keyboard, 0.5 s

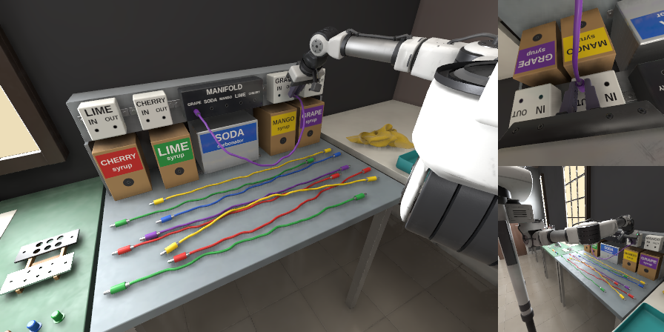R 155 237 865, -25 78 57, -91 0 -41, 14. Base. Camera 499, -3 54 84, 100 5 0

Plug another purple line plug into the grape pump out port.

> z13 B -1 0 0.0
